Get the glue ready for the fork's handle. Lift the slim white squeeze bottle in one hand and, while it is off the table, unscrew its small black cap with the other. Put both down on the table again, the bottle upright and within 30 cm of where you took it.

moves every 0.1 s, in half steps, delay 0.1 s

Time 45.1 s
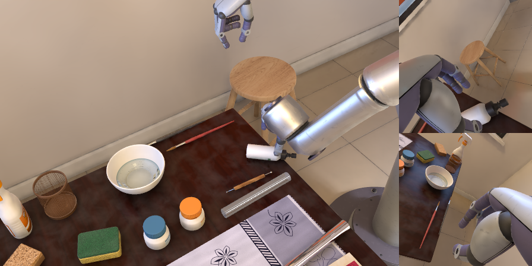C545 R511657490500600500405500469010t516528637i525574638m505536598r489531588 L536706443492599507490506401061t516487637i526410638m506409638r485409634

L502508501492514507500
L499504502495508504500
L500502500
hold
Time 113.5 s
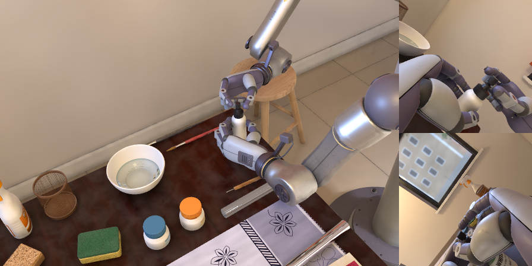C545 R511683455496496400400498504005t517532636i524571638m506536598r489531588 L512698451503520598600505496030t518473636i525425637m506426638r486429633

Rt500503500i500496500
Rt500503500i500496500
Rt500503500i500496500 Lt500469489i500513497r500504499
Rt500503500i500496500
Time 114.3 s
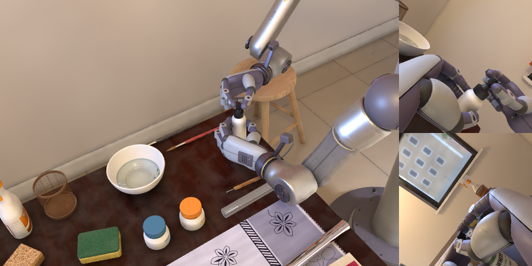C545 R511683455496496400400498504000t517535637i524566638m506536598r489531588 L512698451503520598600505496030t517473636i525425637m505426638r486428634

Rt500497500i500503500
R499500502i500499500
Rt500501500
R499502502 Lt499469489i500513496
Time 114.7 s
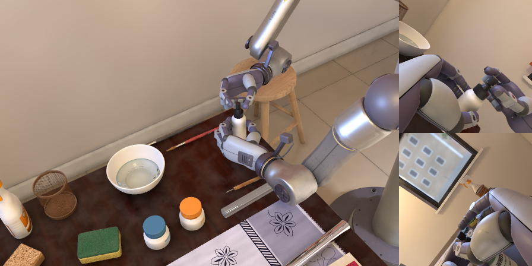C545 R511683455496496400400498504005t517532637i524571638m506536598r489531588 L512698451503520598600505496030t517473636i525425637m506426638r486428634

R499502502
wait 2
Li500513496
Li500513496
Li500513497
hold
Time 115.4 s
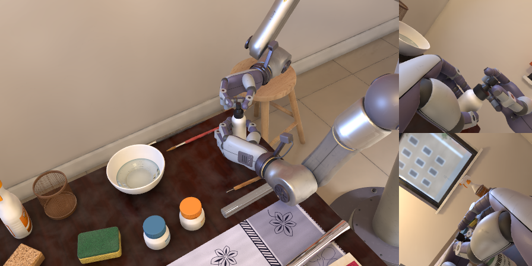C545 R511683456496496400400498504004t517533637i524570638m505536598r489531588 L512698451503520598600505496030t517473636i525425637m506426638r486428634

hold
Rt500502500i500497500
R501500498t500505500i500495500
Ri500495500
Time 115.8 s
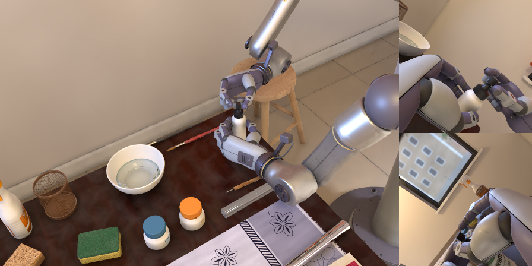C545 R511683456496496400400498504003t517533637i524569638m506536598r489531588 L512698451503520598600505496030t517473636i525425638m506426638r486428634

Rt500505500i500494500
Rt500505500i500494500
Rt499500500i499494500
Rt500504498i500496498m500500499r500500499 Lt499469489i500513496r500505498
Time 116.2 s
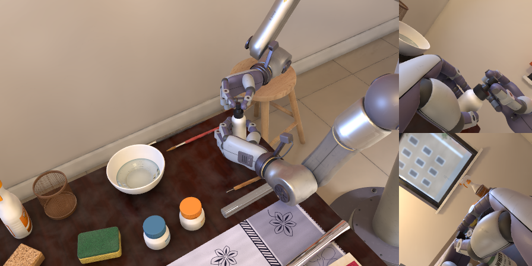C545 R511683455496496400400498504000t517537637i523563639m506536598r489531588 L512698451503520598600505496030t517473636i525425638m506426638r486428634

Rt500507497i500495497m500498495r500499495 Li500513496
Ri500497498 Li500513496m500513494
Rt500509498i499494498m500498495r500499495 Li500513496
Rt500508499m500498495r500499495 Li500513496r500504499
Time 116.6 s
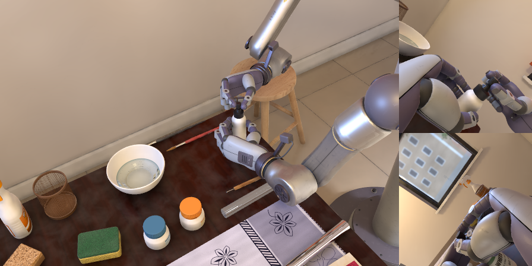C545 R511683455496496400400498504000t517537636i523562638m506535595r489530584 L512698451503520598600505496030t516473636i525425637m505426638r486428633

Rm500498495r500499495 Li500513497r500504499
Rm500498495r500499495 Li500513497r500504499
Rm500498495r500499496 Li500513497r500505499
Li500513496r500505499
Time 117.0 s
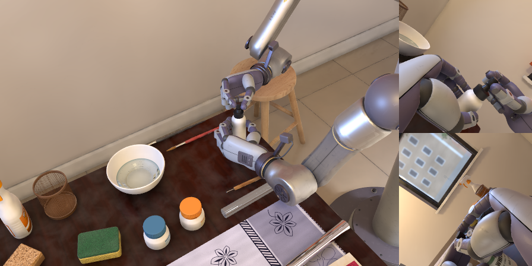C545 R511683455496496400400498504000t517537637i523562638m506534591r489529578 L512698451503520598600505496030t516472636i525425638m506426637r486427633

Rm500499495r500500498 Li500513496r500505499
R500500503 Li500513496
R499500504 Li500513497m500514495
Li500513497
Li500513497
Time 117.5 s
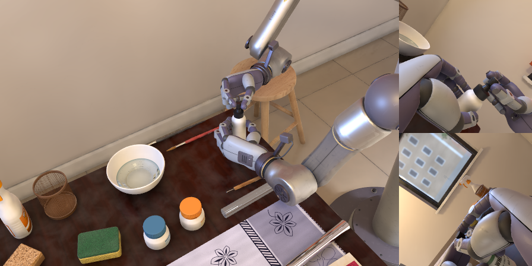C545 R511683456496496400400498504000t517537637i523562638m505533587r489528575 L512698451503520598600505496030t516472636i525425637m506426637r486427634

Li500513496
Li500513496r500506498
Li500513496r500506498
Li500513496
Rt500507498 Li500513496r500505499
Rt500506499i500495499m500499500r500500501 Li500513496r500505499
Rt500505499i500496499m500500501r500500503 Li500513496r500505499
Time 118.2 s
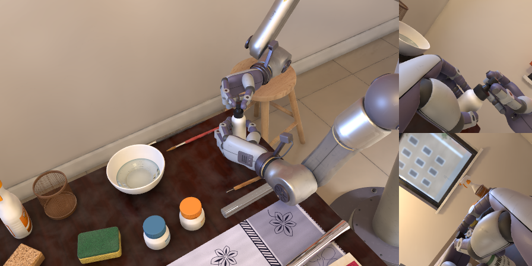C545 R511683456496496400400498504000t517537637i523562638m505533587r489529575 L512698451503520598600505496030t516472636i525425637m506426638r486428634

Rm500501503r500500504 Li500513496r500505498
Rm500501504r500501504 Li500513496
Rt500505499i500497499m500501504r500501504 Li500513496
Rm500501504r500501504 Li500513497r500505499
Rt500504499m500501504 Li500513497r500504499
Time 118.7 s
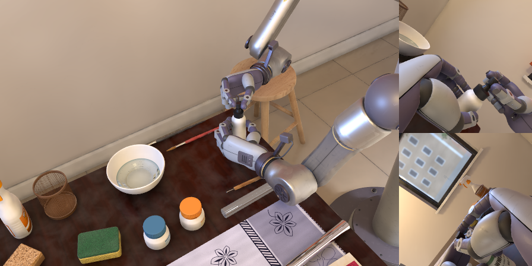C545 R511683456496496400400498504000t517537638i523563639m506534589r489529580 L512698451503520598600505496030t516472636i525425637m506426638r486427633

Rm500501504r500500502 Li500513497r500504499
Rt500503499i500498499m500500502 Li500513496r500505499
Rt500501500i500499500m500500499r500500499 Li500513496r500505499
Rt500499500i500501500 Li500513496r500505499
Rt500499500i500501500 Li500513496r500505499
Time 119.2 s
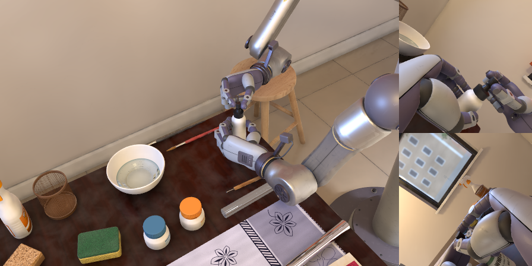C545 R511683456496496400400498504000t517536638i523563639m506534591r489529583 L512698451503520598600505496030t516472636i525425637m505426638r486427634

Rt500498500i500502500 Li500513496
Rt500498500i500503500 Li500513496r500505498
Rt500495500i501506500m500500501r500500501 Li500513497r500506498
Rt499498499i500504499m500501504r500500504 Li500513497r500506498
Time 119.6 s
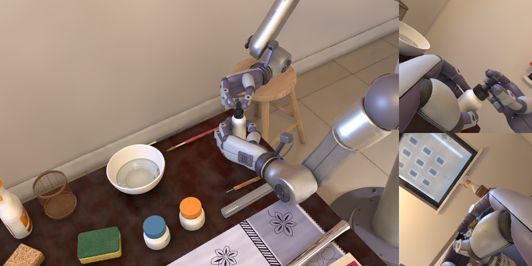C545 R511683456496496400400498504000t517534638i524566639m506534591r489530582 L512698451503520598600505496030t516472636i525425637m506426638r486427633

Rm500501506r500501505 Li500513497r500505499
Rt500501499m500502506 Li500513496r500505499
Rt500501500r500501503 Li500513496r500505499
Rt500501500m500501502 Li500513496
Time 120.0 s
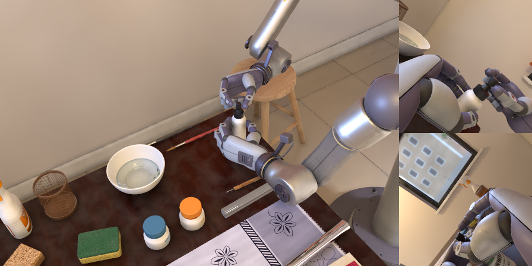C545 R511683456496496400400498504003t517533637i524569638m505536597r489530587 L512698451503520598600505496030t516472636i525425637m506426638r486427634

R500500497i500499500 Li500513497r500506498
Rm500500501 Li500513497r500506498
Li500513497r500506498
Rt500503500i500499501 Li500513496r500505498
Rt500506500i500496501 Li500513496r500505499
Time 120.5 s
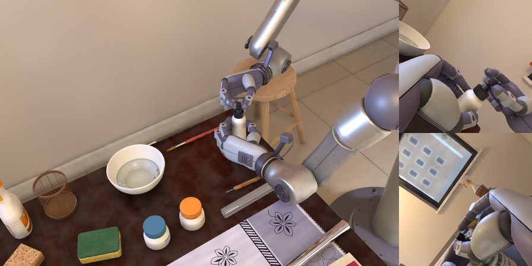C545 R511683456496496400400498504002t517533637i524568638m505536598r489531588 L512698451503520598600505496030t516472636i525425638m506426638r486427633

Ri500496500 Li500513496r500505499
Rt500501500i500493500 Li500513496r500505499
Ri500493499 Li500513496
Li500513496r500506498
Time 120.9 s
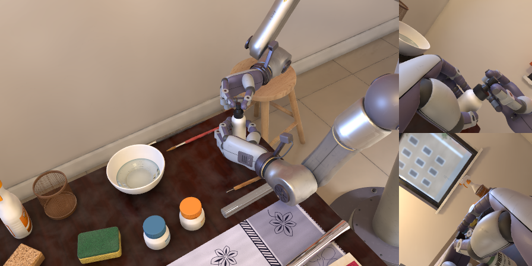C545 R511683456496496400400498504000t517536638i524564638m506536599r489531588 L512698451503520598600505496030t516472636i525425637m506426638r486427634

Rt500506499i500497499m500500499 Li500512497r500506498
Rt501510497i500496498m500498495r500499496 Li500512497r500506498
Rr500498495 Li500512497r500505498
Rt500509498i499494498m500498495 Li500513496r500505498
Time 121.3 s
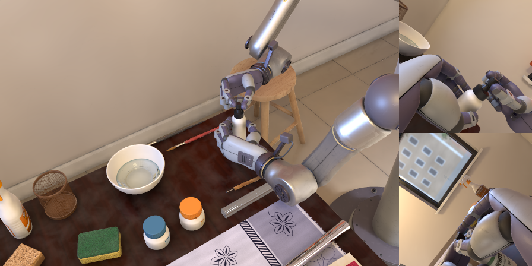C545 R511683456496496400400498504000t517536637i523562638m506536598r489530587 L512698451503520598600505496030t516472636i525425637m505426638r486427633

Rm500498495r500499495 Li500513496r500505499
Rt500507499m500498495r500499495 Li500513496m500514494r500505499
Rm500498495r500499495 Li500513497r500505499
Rt500508498m500498495r500500496 Li500513497r500505498
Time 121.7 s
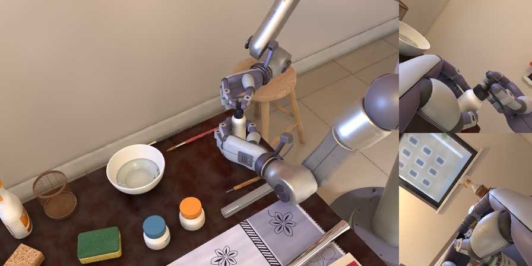C545 R511683456496496400400498504000t517537637i523562638m506534593r489529581 L512698451503520598600505496030t516472636i525425637m505426638r486427634

Li500513497r500505498
Rt500510497i499492497m500499496r500501498 Li500513496r500505498
Rt501515495i499487495m500499496r500500498 Li500513496r500505499
Rt501520493i498482492m500499495r500500496 Li500513496r500504499
Rm500499495r500500495 Li500513497r500504499
Rm500499495 Lt501470490i500513497r500505499
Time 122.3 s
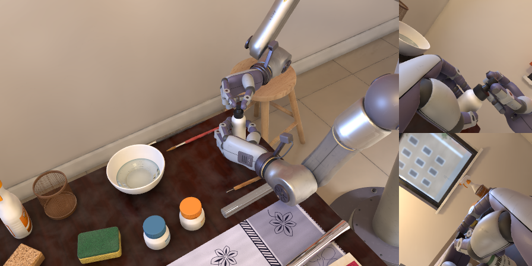C545 R511683456496496400400498504000t517538637i523561638m506533587r489529575 L512698451503520598600505496030t516472636i525425637m506426638r486427633

Rm500499495 Li500513497r500505499
Rm500499495r500499499 Li500513496r500505499
Li500513496r500505498
Rm500500497 Li500513496r500506498
Li500513496r500505498
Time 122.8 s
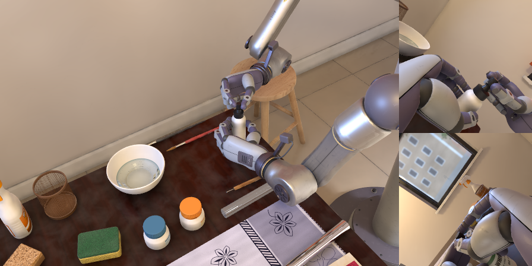C545 R511683456496496400400499504000t517538637i523561638m506531581r489528571 L512698451503520598600505496030t516472636i525425637m506426638r486427633

Li500513497r500505499
Rt502523492i499480491 Li500513497r500505499
Rt503532486i497471484 Li500513497r500504499
Rt503533485i497469483 Li500513496r500505499
Rt503534485 Li500513496r500505498
Li500513496r500505498
Li500513496r500505498
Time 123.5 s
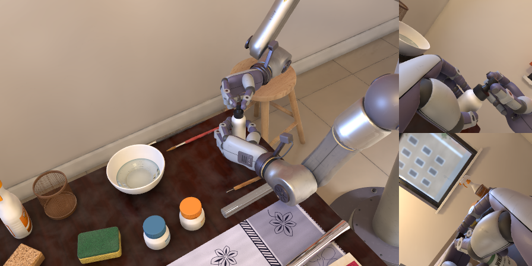C545 R511683456496496400400499504000t517538637i523560638m506532580r489528571 L512698451503520598600505496030t516472636i525425637m506426638r486427633

Li500512497r500505499
Li500512497r500504499
Li500513497r500504499
Li500513496r500505499
Li500513496r500505499
Li500513496r500505499
Li500512497r500505498
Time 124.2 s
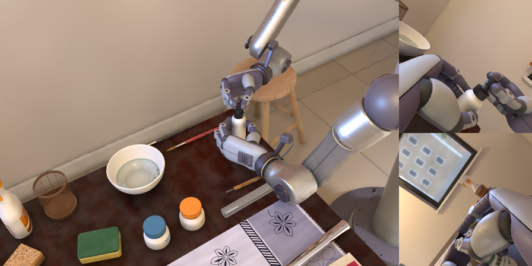C545 R511683456496496400400499504000t516538637i523560638m506532580r489528571 L512698451503520598600505496030t516472636i525425637m505426638r486427634

R500500497 Li500512497r500506498
Li500512497r500505498
Li500512497r500505499
Li500512497r500505499
Li500512497r500505499
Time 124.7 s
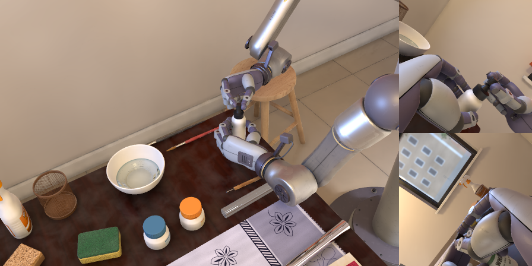C545 R511683455496496400400499504000t516538637i523560638m506532580r489528571 L512698451503520598600506496030t516472636i525425637m506426638r486427634

Li500512497r500506498
Li500512497r500506498
Rt503526490i498477489 Li500512497r500506498
Rt501509498i499492497 Li500512497r500505498
Rt500499500i500501500m500500501 Li500512497r500505498
Rt500499500i500501500m500500501 Li500512497r500505499
Rt500499500i500502500m500500499 Li500512497r499505499
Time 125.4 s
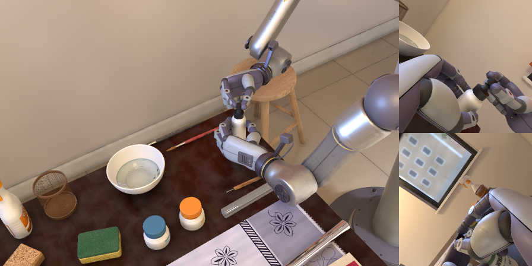C545 R511683455496496400400499504000t516536638i523561638m506532580r489528571 L512698451503520598600505496030t516472636i525425637m505426638r486427633

Rt500499499i500502499m500500499 Li500512497r499505499
Rt500496499i501506499m500500503r500500503 Li500513497r500505498
Rt500490499i501512500m500502510r500501510 Li500513497r500505498
Rt500492500i501510501m500502513r500501512 Li500513497r500505499
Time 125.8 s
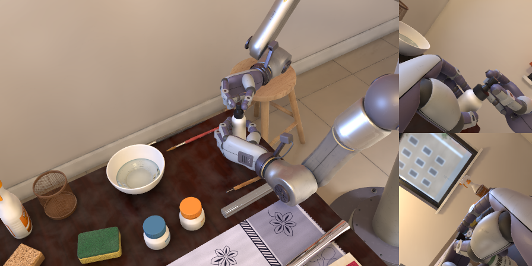C545 R511683455496496400400498504000t516534637i524564637m505532581r489528571 L512698451503520598600505496030t516472636i525425637m505426638r486427633

Rt500496500m500503512r500502510 Li500513496r499504499
Rm500503509r500502508 L500500500500498500500i500513496r499504499
R503498500500508500500t500501500 L503500500500490500500i500513496r499505499
R506498499502516501500t500501500r500501504 L504498501502482501500i500512497r499505499
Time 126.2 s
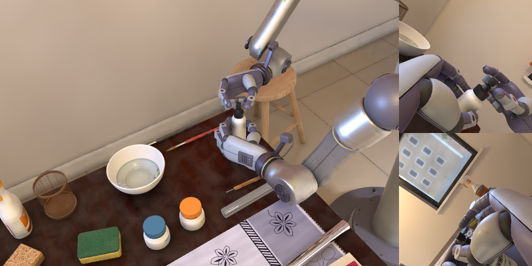C545 R511683455496496400400498504011t516527637i524574638m506535595r489529584 L512698451503520598600505496030t516472636i525425637m505426638r486427633

R507498498503524500500 L504498501503472500500i500512497r499505499
R507500498503528500500m500500501 L506500502501466498500i500512497r500505498
R507500498503530500500 L508500503500464500500i500513497r500505498
R507500498503528500500 L508500503500466500500i500513497r500505499
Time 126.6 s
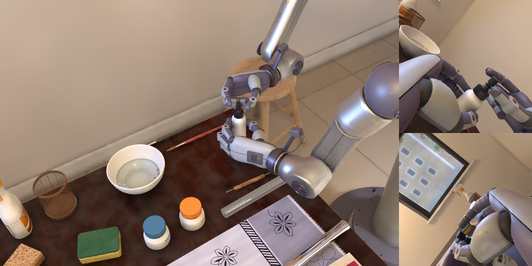C545 R512683455480498402402498520011t516528637i524574638m506536598r489530588 L512697450483519597599505516030t516472636i525425637m506426638r486427633

R505500496503522500500 L504500501500474500500t501469489i500513496r499504499
R502500497501514498500 L502500501500482500500i500513496r499504499
R501502498500508500500 Li500513496r499505499
Li500512497r499505499
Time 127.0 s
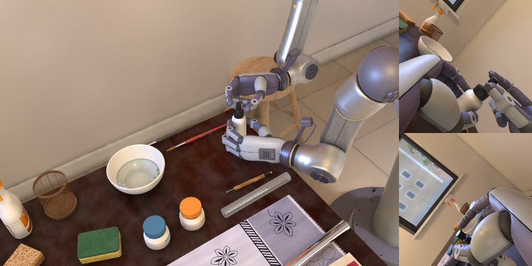C545 R512683455464500407407498536011t516528637i524574638m505536598r489530588 L512698450464519591593505536030t516472636i525425637m505426638r486427633

R501500498 Li500512497r499505499
L502498501i500512497r499505498
R500500500498500499500 Li500513497r500505498
R498500503495500496500 Li500513496r499505498
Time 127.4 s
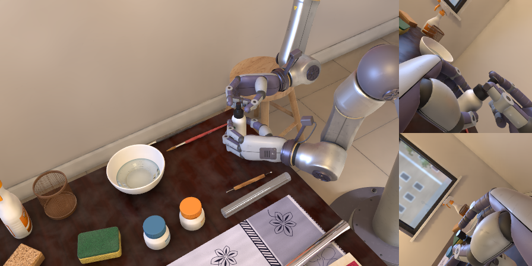C545 R512683455462500407407498538011t516528637i524574638m506536598r489530588 L513697451463519591593505537030t516472636i525425638m505426638r486427633

R496500505492498494500 Li500513496r499504499
Li500513496r499504499
R502500501498500499500 Li500512497r499504499
Li500512497r499504499
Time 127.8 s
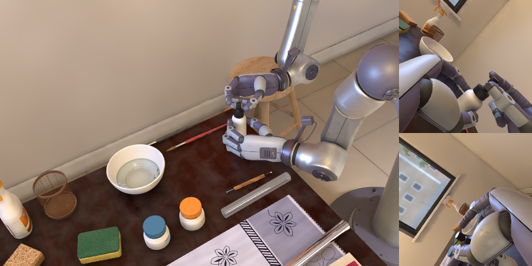C545 R512683455463497407407502537011t516528637i524574638m506536598r489530588 L513697451463519591593505537030t516472636i525425637m505426638r486427633

R500500500 Li500512497r499504499
Li500513497r499504499
Li500513497r499504499
Rt500503500i500496500 Li500513497r499504499
Rt500505500i499494500 Li500513496r499504499
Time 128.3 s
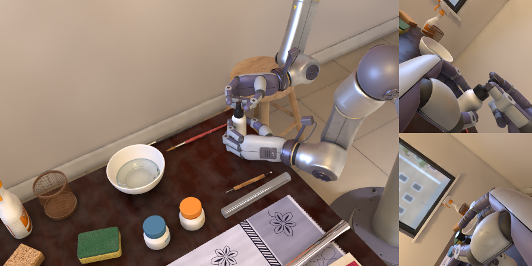C545 R512683455463497407407502537010t516528637i524574638m506536598r489530588 L513697451463519591593505536030t516472636i525425638m506426638r486427633

Li500513496r499504499
Rt500504500i499494500 Li500513496r499504499
Rt500504500i499494500 Li501512497r499504499
Rt500504500i500494500 Li501512497r499504499
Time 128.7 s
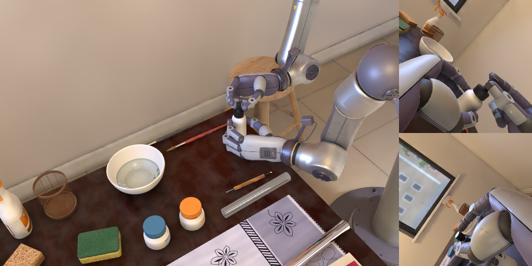C545 R512683455463497407407502537002t517533637i524567638m505536598r489530588 L513697451463519591593505536030t516472636i525425637m505426638r486427633

Rt500504500i500494500 Li501512497r499504499
Rt500504500i500494500 Lt502470489i500513496r499504499
Rt500502500i500497499 Li500513496r499504499
Rt500505498i499494497m500499496r500499497 Li501513497r499504499
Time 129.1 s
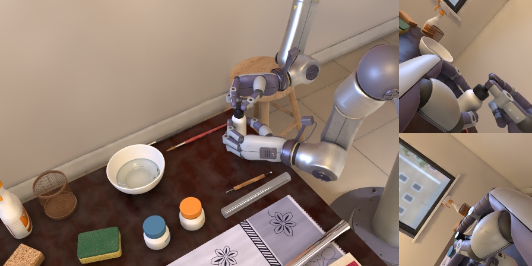C545 R512683455463497407407502537000t517535637i523561639m506536599r489530588 L513697451463519591593505537030t516472636i525425637m505426638r486427633

Rt500506498m500498495r500498495 Li501512497r499504499
Rt500508498i499492498m500498495 Li501512497r499504499
Rm500498495r500499495 Li501512497r499504499
Rm500498495r500499495 Li501513497r499504499
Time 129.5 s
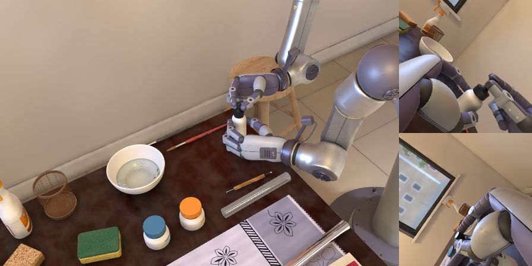C545 R512683455463497407407502537000t517536637i523561639m505535594r489529584 L513697451463519591593505536030t516472636i525425637m505426638r486427633

Rm500498495r500499495 Li501513497r499504499
Rm500498495r500500496 Li501513497r499504499
R502500501 Li501513497r499504499
Rm500499496r500501497 Li501513497r499504499
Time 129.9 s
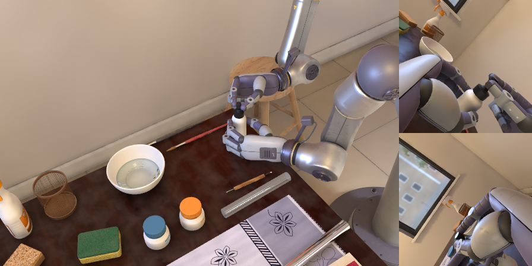C545 R512683455463497407407502537000t517536637i523561639m505533590r489528578 L513697451463519591593505537030t516472636i525425638m506426638r486427633

Li501512497r499504499
Li501512497r499504499
Li501512497r499504499
Li501512497r499504499
Rt501512497i499488495m500500499r500500501 Li501512497r499504499
Rt503528490i498472486 Li501512497r499504499
Rt506544477i497458471m500500498r500499500 Li501512497r499504499
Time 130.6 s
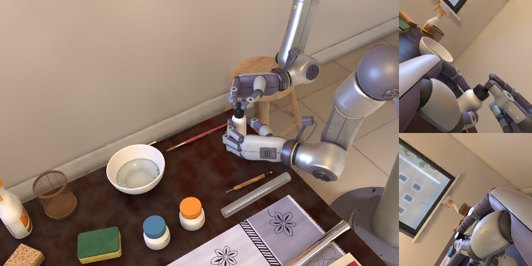C545 R512683456463497407407502537000t517536637i523560639m505532587r489529576 L513697451463519591593505537030t516472636i525425638m505426638r486427633

Rt507552468i496451461m500500496r500500497 Li501512497r499505499
Ri496452462m500499495r500500495 Li501512497r499505499
Ri496452462m500499495 Li501512497r499505499
Rt508549470i496450461m500499495 Li501512497r499505499
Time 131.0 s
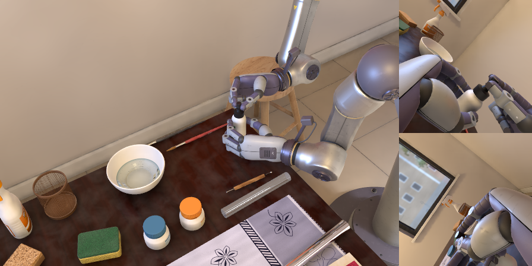C545 R512683455463497407407503537000t517540636i523561639m506532583r489529573 L512697451463519591593505537030t516472636i525425638m506426638r486427633

R496498502500496500500i496449460r500499499 L500500500501504498500i501513497r499505499
R492496501499472502500t507546472i496448459m500500497r500499499 L494500498501530498500i501513496r499505499
R488496503499448504500 L488500496500556497500i501513496r499505498
R486500505501436506500 L486502492497566498500i501512497r499506498
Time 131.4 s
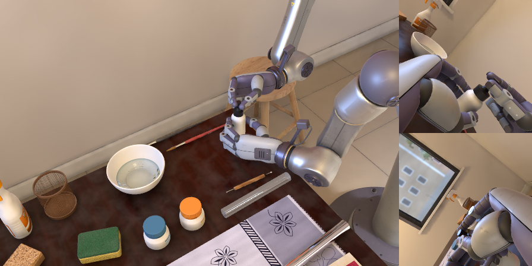C545 R512682455477496403403503523000t516546634i523556637m505532580r489528571 L512697452478518596598505522031t515473636i525426637m505426638r486426634

R487502508502434504500t508539475i497457466 L487500491498566499500i501510497r499506498
R482504507503436502500i497461469 L486500492500568497500t504468490i501511497m500513495r499505499
R486506505504450501500t511531480i498474477 L491504496498552496500i501513496r499503499
R492508504504474498500t510530481i498475478 L500504497498528499500t498471490i500516496r499502500
